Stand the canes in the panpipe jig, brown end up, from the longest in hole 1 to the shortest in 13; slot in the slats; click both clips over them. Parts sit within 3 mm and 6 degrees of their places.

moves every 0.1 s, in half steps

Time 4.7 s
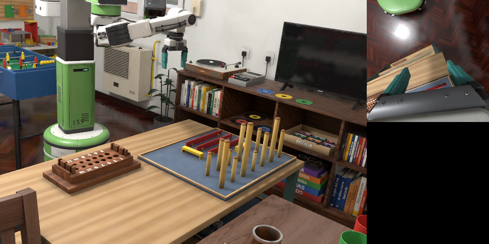C519 R495598723500600500583500556094e439556665

hold
R500496500
R500488500e500488500
R500476500e500476500
R500466500e500466500
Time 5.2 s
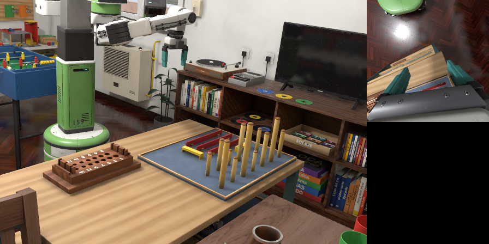C519 R495596723500600500583500556094e439554665

R500458500e500460500
R499448502e500452500
R497446501e500450500
R498450499e500452500
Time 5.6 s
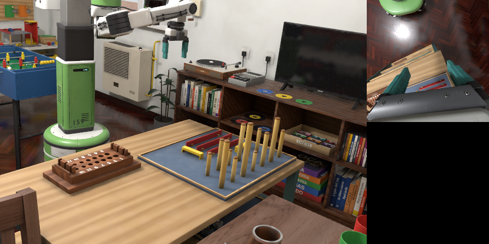C519 R495586723500600500583500556094e439544665

R500454500e500454500
R500456500e500456500
R500456500e500456500
R500456500e500456500
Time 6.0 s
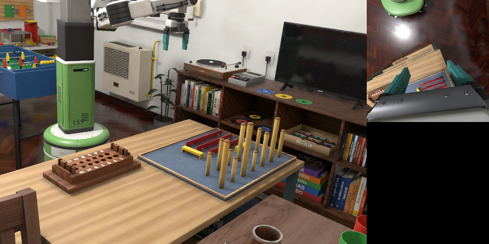C519 R495576723500600500583500556094e439535665

R500454500e500456500
R500454500e500456500
R500456500e500456500
R499458502e500456500
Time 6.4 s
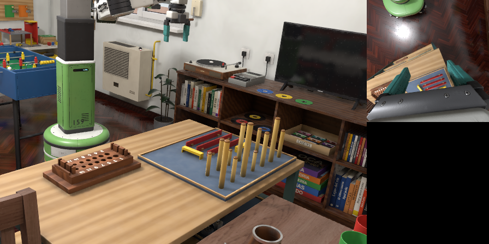C519 R495566723500600500583500556094e439525665

R499458502e500458500
R500460500e500460500
R500460500e500460500
R500460500e500460500
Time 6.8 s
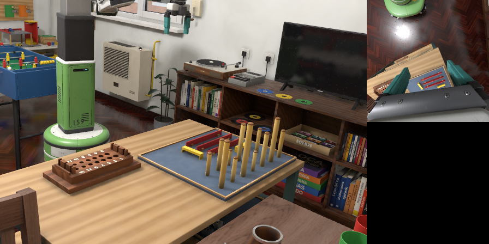C519 R495558723500600500583500556094e439516665

R498458499e500460500
R500460500e500460500
R500466500e500464500
R500476500e501472498
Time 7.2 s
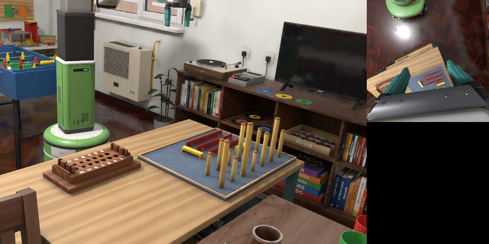C519 R495550723500600500583500556094e439508665

hold
R499496502
hold
hold
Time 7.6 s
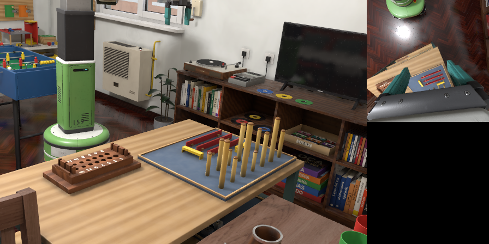C519 R495549723500600500583500556094e439506665

hold
hold
B501500501
B504499502
B509498504
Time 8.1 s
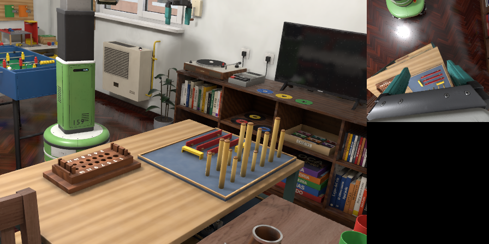C519 R495548723500600500583500556094e440506664

B513497506
B516496507
B520495509
B524494511
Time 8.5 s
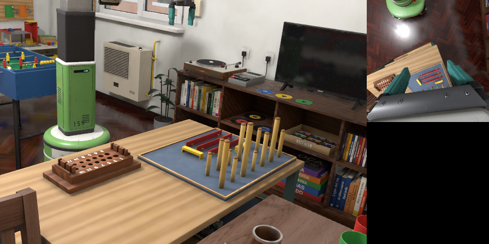C519 R500548719500600500581500558094e446506659

B527493512
B529493514
B532493515
B534492515
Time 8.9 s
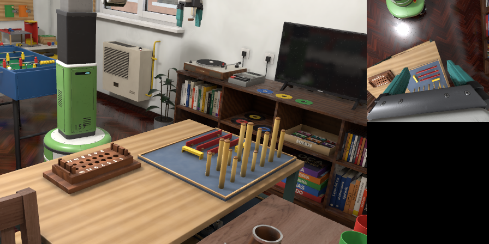C519 R508548713500600500579500561094e457506650

B536491516
B537491517
B538491518
B539491518
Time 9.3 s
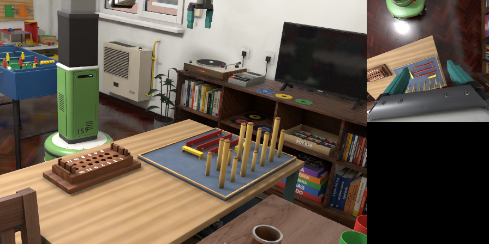C519 R521548704500600500576500565094e472506640

B538491518
B538491517
B537492517
B535492516
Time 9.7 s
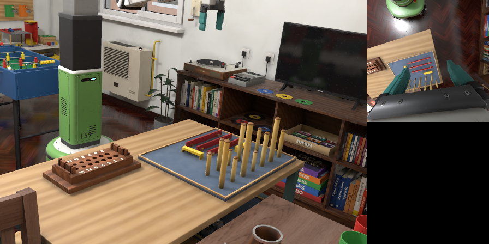C519 R533548697500600500572500569094e488506630

B533492515
B531492515
B529493513
B526494512
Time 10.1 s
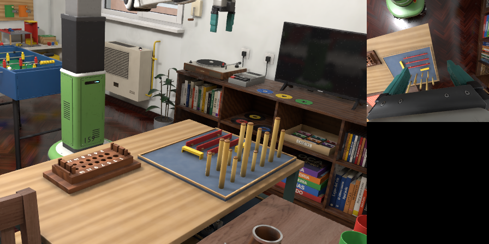C519 R544548691500600500569500573094e502506622

B522495511
B519496509
B515496506
B511497505
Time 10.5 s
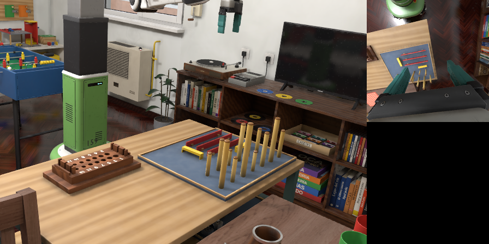C519 R550548688500600500567500574094e510506618

B507498504
hold
hold
hold
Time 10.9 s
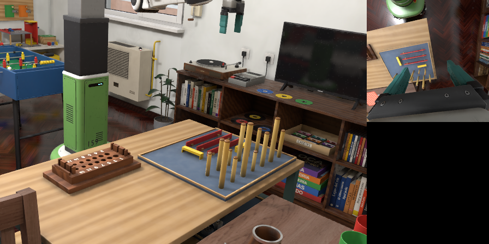C519 R552548688500600500566500575094e512506617

hold
hold
hold
hold
R500500500502502501500
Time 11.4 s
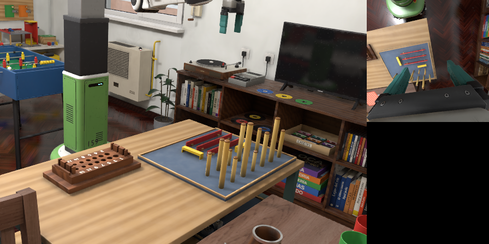C519 R552548688500600500566500575094e512506617

R501500503506506502500
R502500505511512504500
R504500506517516506500
R506500506521520505500e485522488
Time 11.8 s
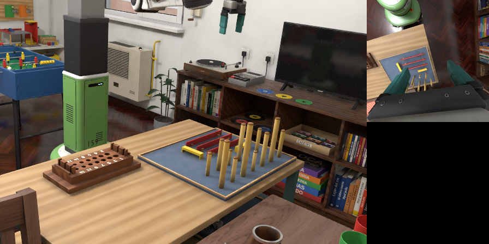C519 R552548688497599510573495568094e511509616

R510500508525526507500e480524484
R512498508530532511500e477536481
R518494504536538513500e474544482
R525490502541542515500e467544480
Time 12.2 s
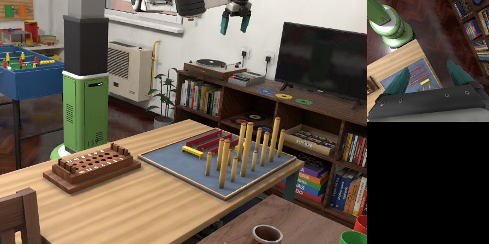C519 R556548690495594534588488546094e506516612

R530484498545546516500
R537480492548552519500
R547474483554558521500e455562482
R554470468560562523500e450564485
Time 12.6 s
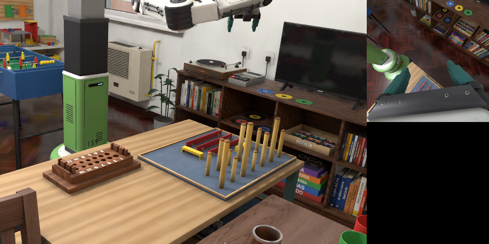C519 R564543687503575566600493504094e498528609

R560466449565564527500e447570488
R568464429570568531500e447576494
R573466403573572532500e441580498
R573470373579574534500e435584504
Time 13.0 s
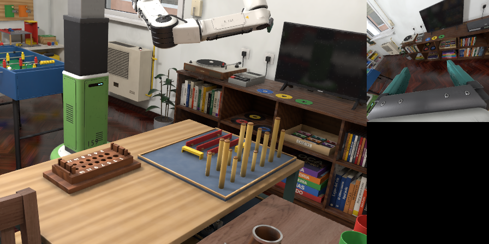C519 R579536670530537588588526459094e487543607

R567480341587574535500e432588512
R557496308593576537500e431592520
R543518277599576537500e431590527
R519546250609576534500e432592535
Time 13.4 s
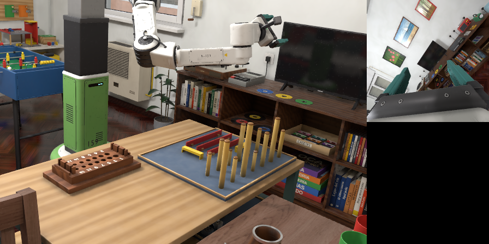C519 R590537627572493569548577458094e473561610

R489580231614576532500e433592546
R469606241615572528500e441586551
R479592314599558520500e463566544
R512544417571540515500e486540529
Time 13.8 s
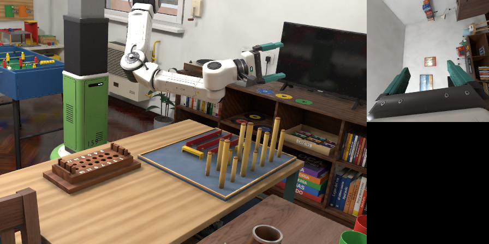C519 R586555582596475516523597512094e462578620

R539500491549526511500e500522517
R547484517542522508500e507514511
R543482524542520508500e509512512
R535484527542520506500e509512512
